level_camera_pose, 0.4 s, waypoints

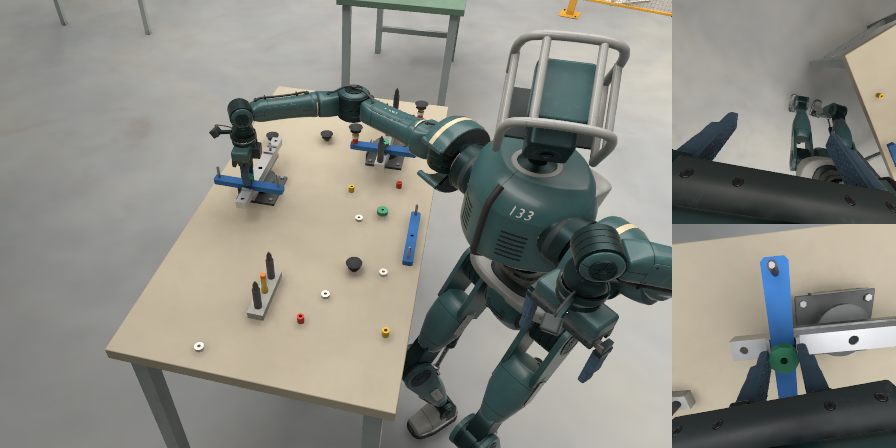R -245 947 1246, -1 100 1, 11 -1 99, 33. L 350 721 513, 0 100 0, -53 0 85, 110. Base. Camera 1065, 0 67 74, 100 -1 0
R439737561499600501511499599033 L588680378500600500447500585110 B500500500

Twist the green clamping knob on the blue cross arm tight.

R439737561499600501522499598000 L587680378
